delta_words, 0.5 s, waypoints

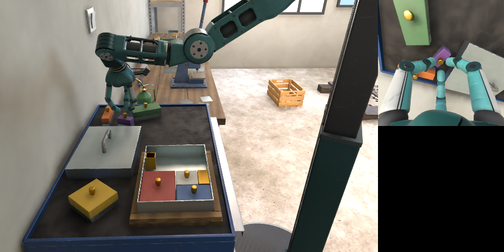R -228 444 911, 0 100 -1, -12 -1 -99, 25, tips 0 -21 152, 18 10 152, -18 10 153. Base. Camera 1485, 0 49 87, 100 0 0

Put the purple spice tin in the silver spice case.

R left 1 down 21 near 1 tipaway 0 open 1t500499500i501501500m500500500 B500500500
